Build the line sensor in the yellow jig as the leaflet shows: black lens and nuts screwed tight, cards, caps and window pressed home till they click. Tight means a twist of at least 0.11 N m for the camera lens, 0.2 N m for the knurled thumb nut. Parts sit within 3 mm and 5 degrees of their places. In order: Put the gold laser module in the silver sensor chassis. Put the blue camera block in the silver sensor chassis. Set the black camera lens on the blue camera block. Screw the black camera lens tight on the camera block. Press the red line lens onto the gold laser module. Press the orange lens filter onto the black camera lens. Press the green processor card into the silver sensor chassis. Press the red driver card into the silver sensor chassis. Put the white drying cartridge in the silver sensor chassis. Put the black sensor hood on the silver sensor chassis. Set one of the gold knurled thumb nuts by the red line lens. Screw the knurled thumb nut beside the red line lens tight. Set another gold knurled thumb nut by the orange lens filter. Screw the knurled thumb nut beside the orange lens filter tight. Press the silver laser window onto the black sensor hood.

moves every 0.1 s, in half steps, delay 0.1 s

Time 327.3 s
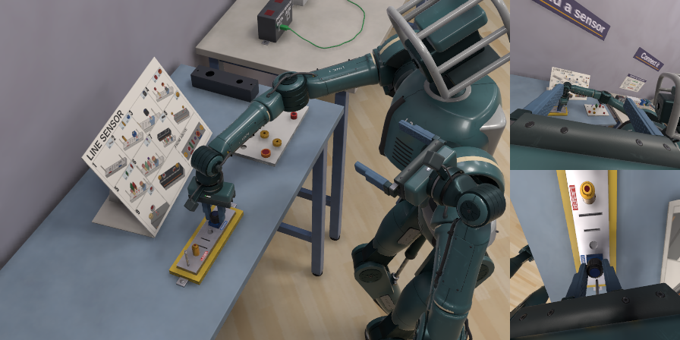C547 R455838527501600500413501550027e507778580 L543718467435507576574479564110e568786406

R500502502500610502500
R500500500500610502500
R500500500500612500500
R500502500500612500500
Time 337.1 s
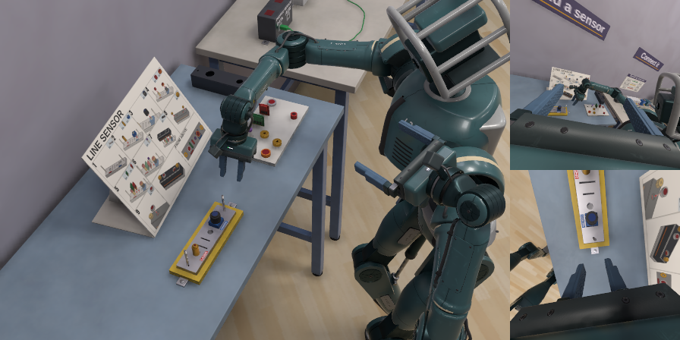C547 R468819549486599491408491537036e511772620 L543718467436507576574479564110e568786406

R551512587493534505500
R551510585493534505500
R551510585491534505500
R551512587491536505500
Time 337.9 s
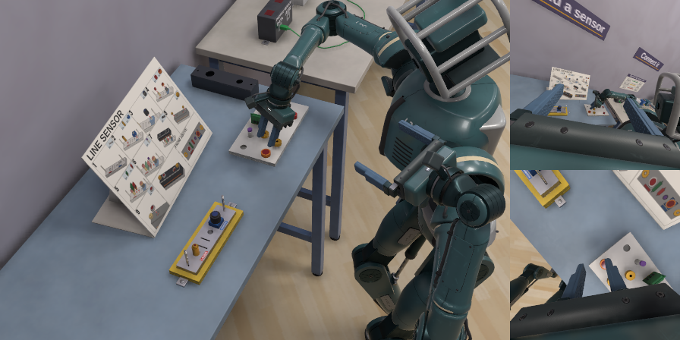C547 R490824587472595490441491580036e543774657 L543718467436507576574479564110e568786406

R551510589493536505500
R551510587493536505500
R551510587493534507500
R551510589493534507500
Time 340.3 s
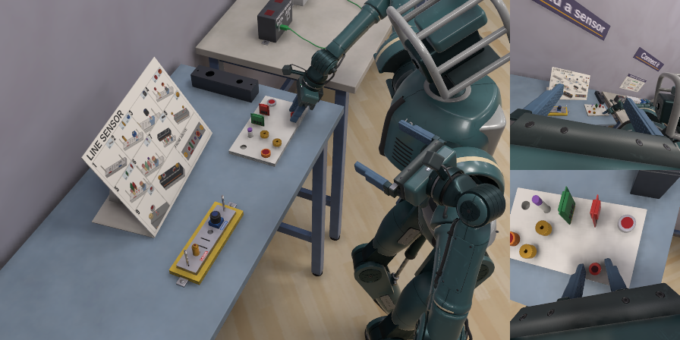C547 R509844632457590499499501600036e590762669 L543718467435507576574479564110e569786405

hold
hold
hold
hold
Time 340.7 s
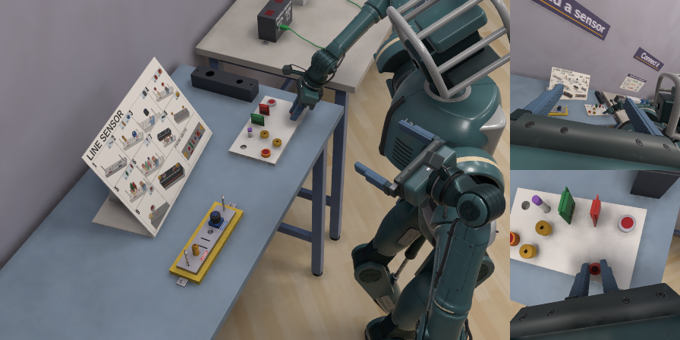C547 R509844632457590499499501600020e590762669 L543718467435507576574479564110e569786405

hold
R499482496500498500500
R494462489500494500500
R481454465500490500500
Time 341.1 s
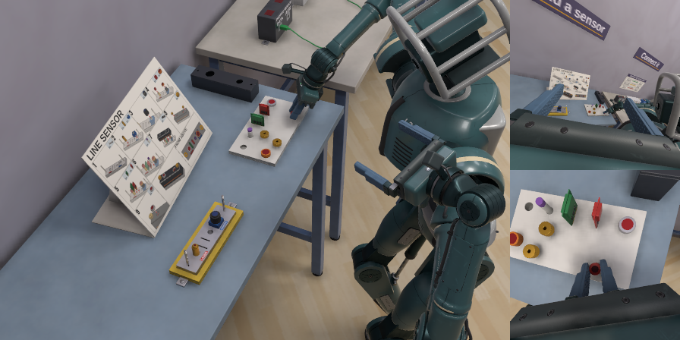C547 R509842631457590499498501600019e590761669 L543718467436507576574479564110e569786405

R466454436500486500500
R456464418500486500500
R452476409500486500500
R450480405500486500500
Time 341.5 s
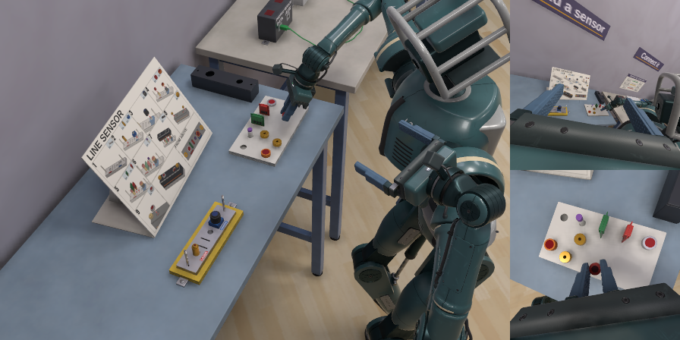C547 R500833614457590494487501599019e577767669 L543718467435507576574479564110e569786405

R450480403500486502500
R450482405500488502500e392524469
R450482405500488500500
R450480405500486500500
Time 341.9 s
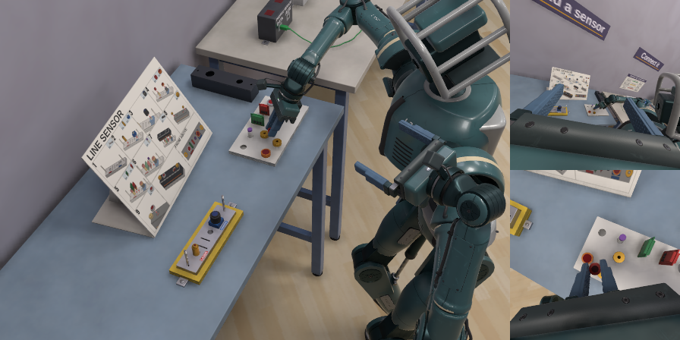C547 R489828594458590490477500597019e553773662 L543718467435507576574479565110e568786406

R452482405500486502500
R452482405500486502500
R450480405500486500500e414500432
R450480405500486500500
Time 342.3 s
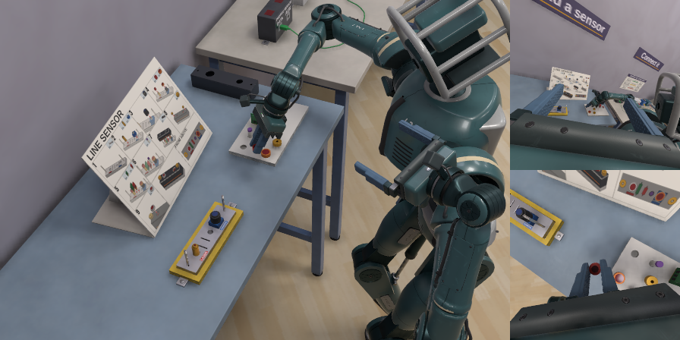C547 R480825575459590486468500595019e537775653 L543718467435507576574479565110e568786406

R452480405500486502500
R452482405500486502500
R450480407500486502500
R452480407500486500500
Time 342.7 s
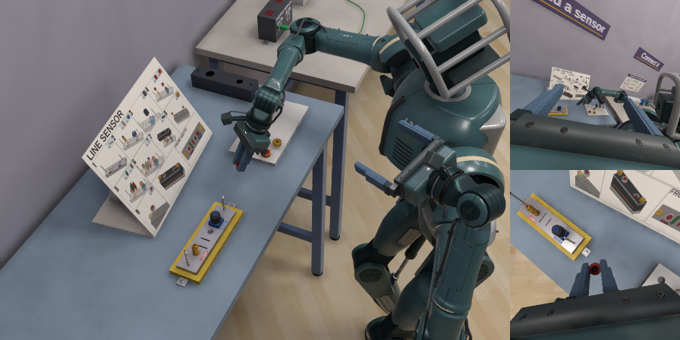C547 R469821555460590482458500591019e521775637 L543718467435507576574479565110e568786406

R452480405500486500500
R450482405500486502500
R450482405498486502500
R452480407498486502500
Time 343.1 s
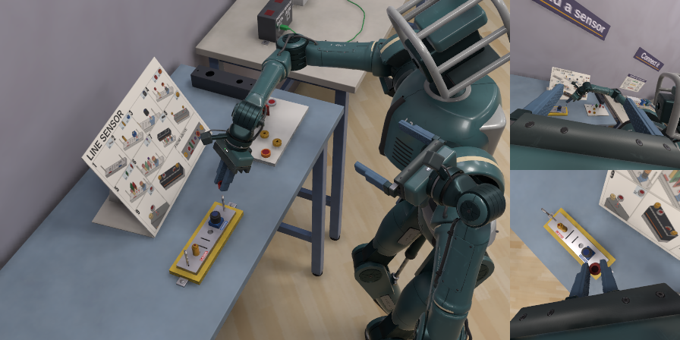C547 R458817534463590478449500586019e510774617 L543718467435507576574479565110e568786406

R452480407500486502500
R450482407500486502500
R452490407500486502500
R458512422500488502500
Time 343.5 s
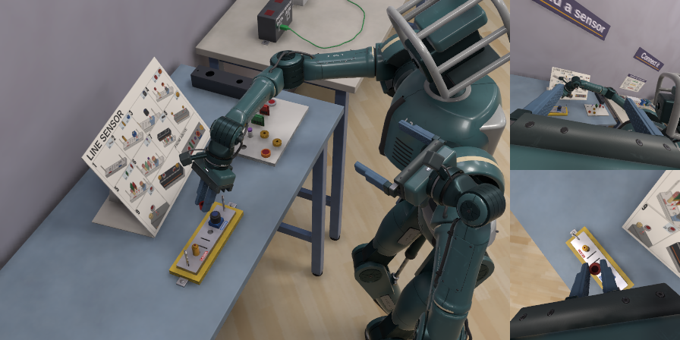C547 R446813511466590473439501579019e506771588 L543718467435507576574479565110e568786406

R467536440500490502500
R479558466
R488568486
R494562497
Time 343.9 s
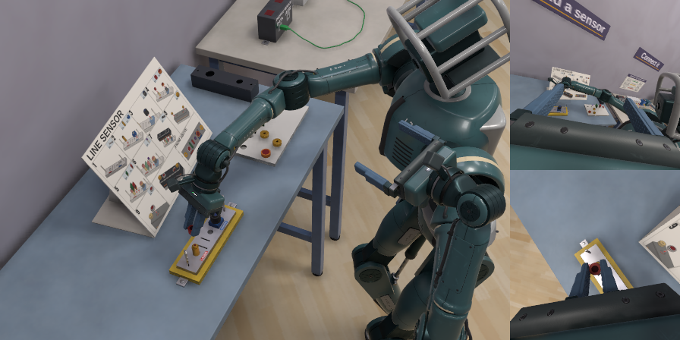C547 R442824502467590472435500576019e508775575 L543718467435507576574479565110e568786406

R498546500
R500526502
hold
hold
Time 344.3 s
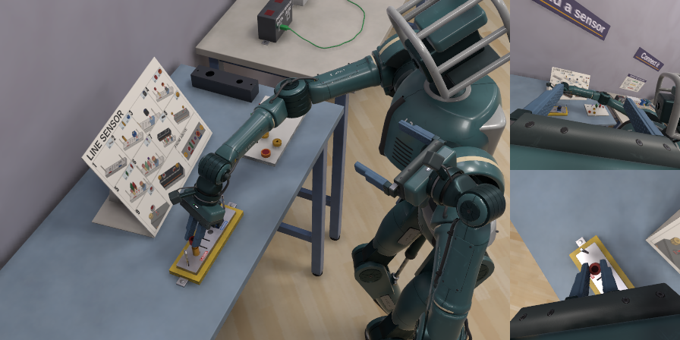C547 R441830502467590471435500576019e509778575 L543718467435507576574479564110e568786406

hold
R500502500
R502506500
R502510502
R502510502
